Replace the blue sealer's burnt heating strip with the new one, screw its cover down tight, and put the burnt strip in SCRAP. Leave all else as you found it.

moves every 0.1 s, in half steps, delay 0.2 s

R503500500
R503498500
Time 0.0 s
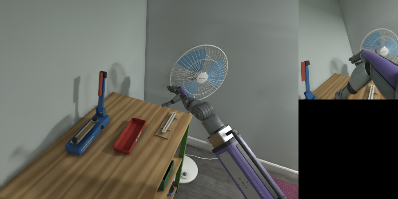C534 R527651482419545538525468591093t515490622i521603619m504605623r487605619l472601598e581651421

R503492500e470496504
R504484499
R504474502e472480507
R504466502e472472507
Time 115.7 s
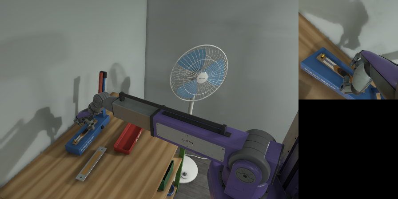C534 R424697469500600500406500535015t517524604i517571605m506537586r491531579l482532570e476642448

R502502499t500503500i500497500m499500500r500500499l501500500
R501510502t500497501i499504502m500501502r500501501l500501502
R503520503
R504528505
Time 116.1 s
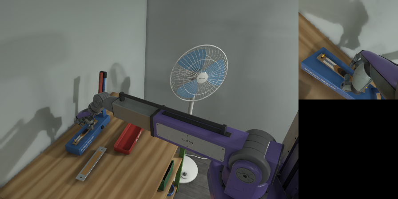C534 R424697469500600500406500535008t517529603i518566604m506536586r492531577l482532570e476642448

R504532502i500501501
R503528500
R502522499
R502516499
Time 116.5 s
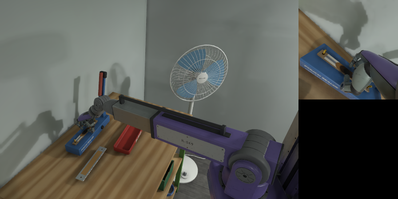C534 R424703470501600500406501535011t517526604i518569605m506536586r492532578l482533570e476646449

R503512500
hold
hold
Ri499501502
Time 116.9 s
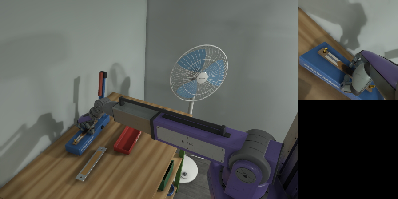C534 R424705470500600500406500535011t517526604i518569604m506536586r492532578l482533570e476649449

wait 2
Rt500503500i500498501
Rt500507501i500495501
Rt500510500i501492500
Rt500507501i500495501
Rt501500499i500499500m500499499r500499498l501500499
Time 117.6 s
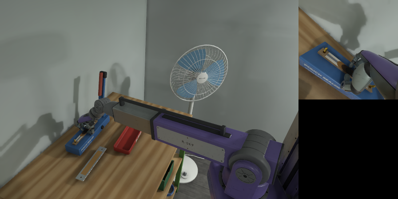C534 R424705470500600500406500535006t517530604i518566604m506536586r492532578l482533570e476649449

Rt501503497i501497498m500498496r500499496l501499496
Rt501505496i501494497l502499496
Ri501495498m500498496r500499496l502499496
R502504499499500498500t501508498i501493499m500498496r500499496l502499496
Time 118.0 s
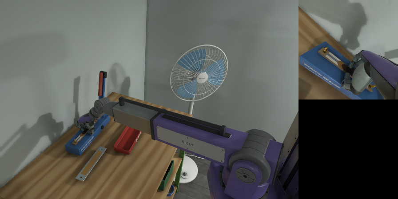C534 R424705470500600500406500535002t518532603i518564603m506535584r492531576l482532568e476649449

R502500499496500495500m500499496r500499496l501499496
R500496500495500494500m500499496r500499496l501499496
R501494502494500492500m500499496r500499496l500499496
R503490500494500492500t501508496m500499496r500499496
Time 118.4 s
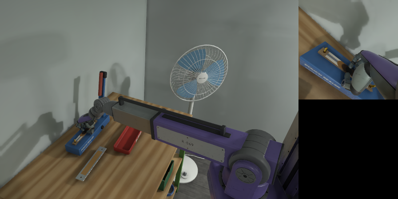C534 R424705470502600499406502535001t518532604i519563603m507533579r492530572l484531563e475649449

R503490500495500494500t500510495i501492496m500499496r500499496l500500498
R503492500496500495500m500499496r500499496l500501498
hold
R501498502t501510495m500500497r500500496l500501499
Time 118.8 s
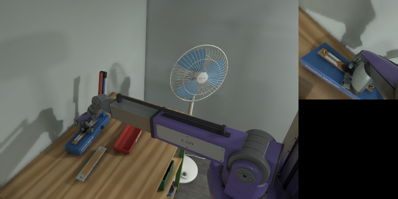C534 R424703470507600495407508535000t517533604i518563604m507532574r492528568l483530559e473646451

hold
hold
R503498500499502498500m500501498r500501498
hold
R503494500
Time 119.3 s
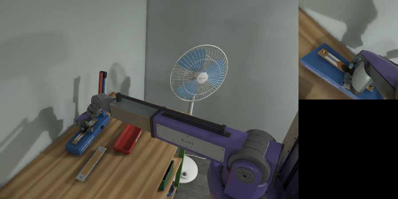C534 R424703470508600494407509535000t517533604i518563604m507532571r492528565l483531557e472645452

R502490499499500498500
R503488500
R503488500
R503492500498500501500
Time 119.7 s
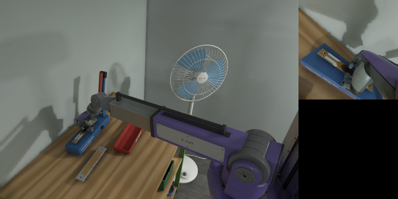C534 R424702470509599493407511536000t517533604i518563604m507533570r492529564l483531557e472644452

hold
hold
hold
R503496500
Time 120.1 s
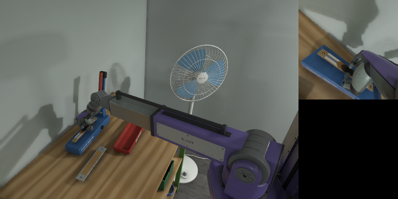C534 R424700470509599492407511536000t517533604i518563604m507533570r492529564l483531557e472643452

R503490500
R503486500
R502482499498502501500
R502480499
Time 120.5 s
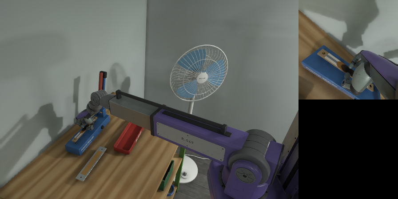C534 R424699470509599492407511536000t517533604i518563604m507533570r492529564l483531557e472642452

R503486500
hold
hold
hold
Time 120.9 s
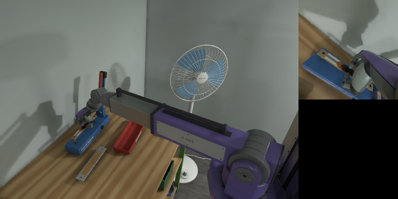C534 R424696470508599492408511537000t517533604i518563604m507533570r492529564l483531557e472639452

R517488502
R535478505503498500500
R569480509507498502500
R594490511510498502500
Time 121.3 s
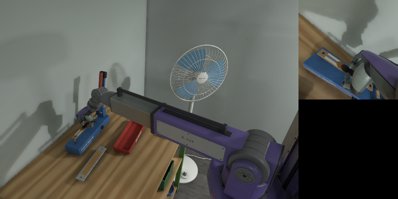C534 R426694470508599492408511537000t517533604i518563604m507533570r492529564l483531557e473638452

R612496515510498502500
R615500515511498501500
R616504516511498501500
R615508515511498501500
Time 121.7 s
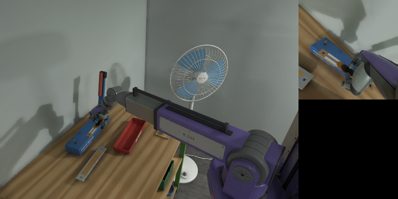C534 R445692473506600499407506536000t517533604i518563604m507533570r492529564l483531557e490637451

R615514515510498500500
R607518514510500500500
R590524512508500501500
R572528509507498502500
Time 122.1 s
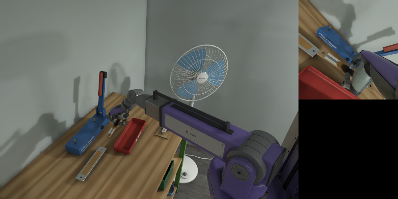C534 R468694476505600506406502535000t517533604i518563604m507533570r492529564l483531557e512639448

R546530506506498501500
R525526503
R508516501
R506506501
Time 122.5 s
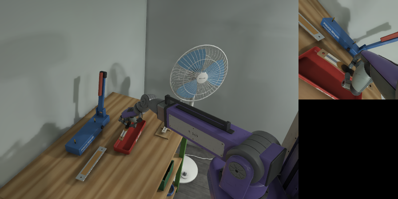C534 R480699478503599511406499534000t517533604i518563604m507533570r492529564l483531557e526644447

R503502500
hold
hold
R503512500
R503526500
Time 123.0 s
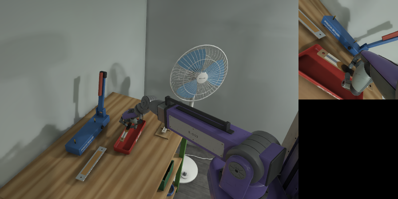C534 R480701478504599511406500534000t517533604i518563604m507533570r492529564l483531557e526645447

R503534500
R503534500
R503532500
R503528500
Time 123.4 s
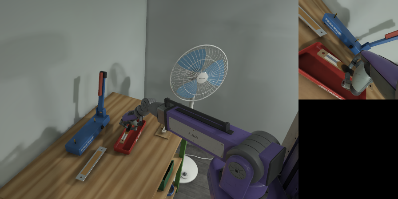C534 R480705478504599511406500534000t517533604i518563604m507533570r492529564l483531557e526649447

R503520500
R503514500
hold
hold
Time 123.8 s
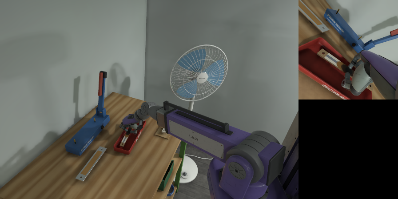C534 R480710478504599511406500534000t517533604i518563604m507533570r492529564l483531557e526653447

hold
Rt501505498i501496499
Rt500500501i500500501r500500501
Rt500499500i500501500r500500501
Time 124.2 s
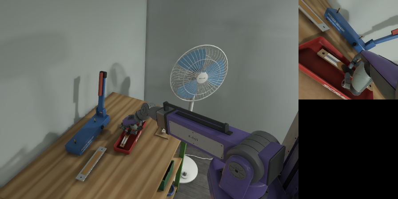C534 R480711478504599511406500534000t517533604i518563604m507533570r492529564l483531557e526654447

Rr500500499
Rt500497499i500502500m500500504r500500502l500500502
Rt500494500i499505501m500501510r499500503l500499505
Rt500495500m500501511r499501510l500501509
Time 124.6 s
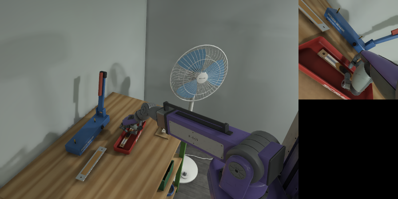C534 R480711478504599511406500534001t517532604i518564604m507533570r493529565l483531557e526654447

Rm500502510l500500506
Rm500503507
Rr500501503l500500505
Rm499501503r500501503l500501506
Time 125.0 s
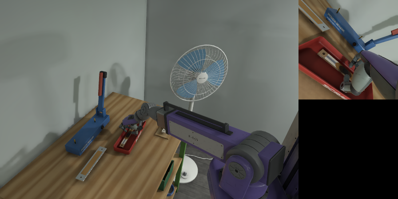C534 R480711478504599511406500534009t517527604i517568605m507534582r492530574l482531565e526654447

Rm499501502r500501503
Rl500501502
R502500499m500501501l500501501
R502494499l500501501
R503488500
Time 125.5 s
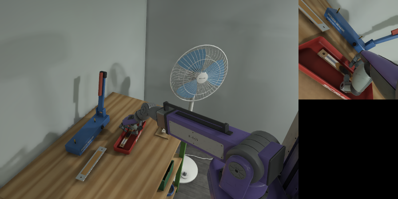C534 R480711478504599511406500534010t517527604i517568605m506536586r492531578l482532570e526654447

R503476500
R503464500
R503454500496500501500
R504452502488500504500
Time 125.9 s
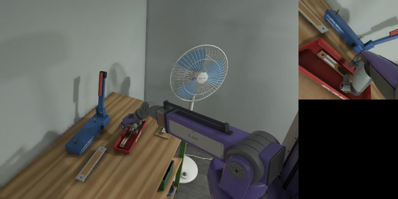C534 R480708478504599511406500534011t517527604i517569605m506536586r492531579l482532570e526652447

R504458505482500507500
R504470505484500505500
R503482503490500503500
hold
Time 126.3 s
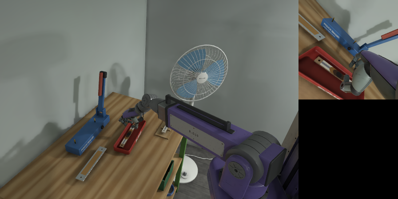C534 R480699478501600505406500534011t517527604i517569605m506536586r492531579l482532570e527644450

hold
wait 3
Rt500497503i500504505m500502504
Rt501488511i500515512m499513520
Rt501476516i501526514m498536533
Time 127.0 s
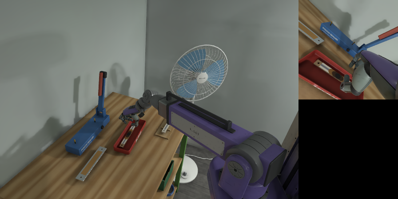C534 R480697478500600500406500534011t517527604i517569605m506536586r492531579l482532570e527642452

Rt498469514i503527509m499556531
Rt498476507i506520502m501550517
Rt499485502m502536504
Rt500494500
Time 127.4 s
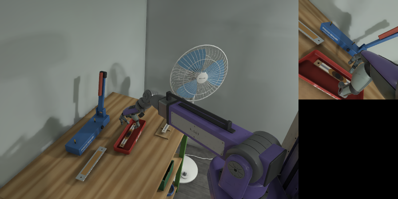C534 R480697478500600500406500534062t518504620i518594620m505569619r492531579l482532570e527642452

Rt499498500
R506500501t498501500i501499501m500498500
R521500506t499505500i501496502m500493500
R541502516500502500500t499508500i500492502m500490500
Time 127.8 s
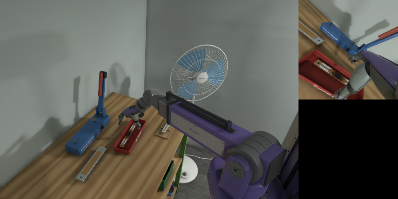C534 R480697478500600500406500534093t516490622i523603619m507604623r492531579l482532570e527642452

R564502528t500511500i500491503m500489500
R583502536500504500500t500510500i500490503m500489500
R594502540t500510500i500493502m500489500
R598502542500504500500t500510500i500492501m500489500
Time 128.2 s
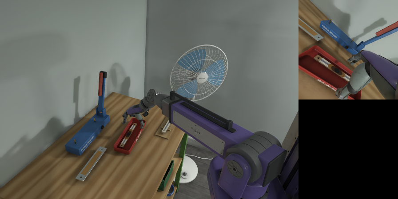C534 R487697481500600500406500535082t515498622i524596621m506594623r492531579l482532570e533642454

R598502542t500509500i500491501m500489500
R598504542499504498500t500507500i500489500m500489500
R598506542499504498500t500506500i500491500m500494500
R599508543500504497500t500506500i500494500m500494500
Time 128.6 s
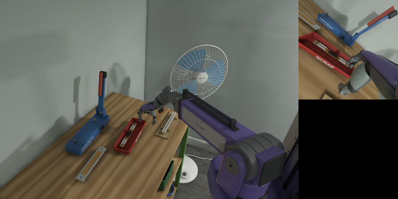C534 R506697490499600500407499537058t515510622i524585623m506580623r492531579l482532570e549643460

R594508540502504499500t500507500i500494500
R587510538502504499500t500508500i500494500
R575514532t500499499i500494499m500498499r500500499
R560516526499502498500t500506498i499494499m500496499r500499497l501500498
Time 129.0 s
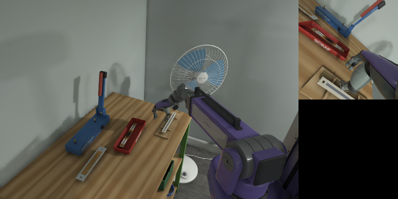C534 R526698498499600500408499540041t515518623i524575623m506572623r492531579l482532570e564644466

R541516516499502498500t499502500i500500499m500501500r500500499l500500501
R525516508t500503500i500500501m500499500l500500501
R511512501t500507499i500498500m500497499r500500498l500500499
R504506499t500501500i500501500m500501500r499500500l500500501
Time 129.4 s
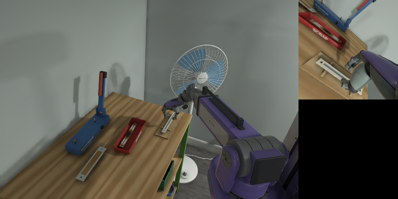C534 R538700504499600500409500541031t515523621i523569622m506569622r492531577l482532569e573646471

hold
Rr500500501
hold
R500506500
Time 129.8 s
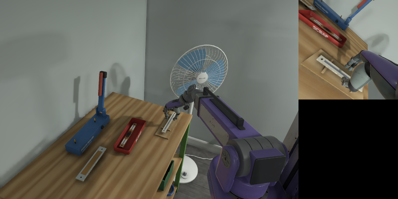C534 R539702504500600500409500542029t515526622i523570623m506570622r491531578l482532570e574647471

R495516504
R495526504
R498532501
R502528499
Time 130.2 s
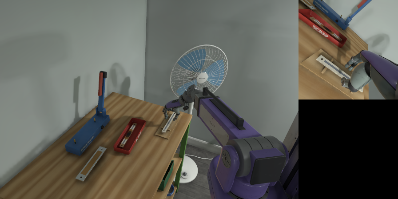C534 R538703504500600500409500542031t515524622i524571623m506571623r491531578l482532571e574648472

R502522499
R503512500
R503506500
hold
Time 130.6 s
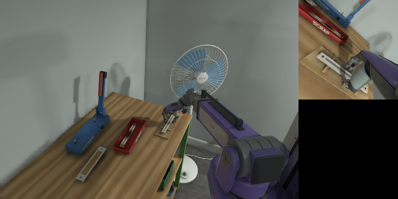C534 R538708505500600500409500542031t515524622i524571623m506571623r491531578l482532571e573653472

hold
Rt500504500i500497500m500497500
Rt500507500i500494500m500494500
Rt500510500i500491500m500491500
Rt500510500i500490499m500490500
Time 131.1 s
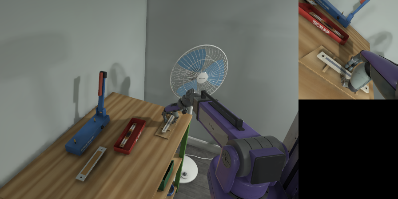C534 R538709505500600500409500542028t515526622i524569623m506569623r491531578l482532571e573653472

Rt500505498i500498499m500498499r500500499l501500500
Rt501512495i499496498m499495497r500499496l501500497
Rt502520491i498492498m499492496l502499496
Ri498490498m499491496r500499496
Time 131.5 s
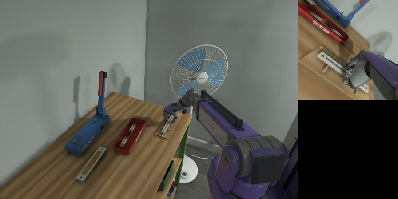C534 R538709505500600500409500542017t515532622i524564623m507564623r491531578l482532570e573653472

Rm500490496r500499496l502500496
R502496499i499489497r500499496l502499496
R502492499r500499496l501499496
R502486499t502517493r500499496l501499496
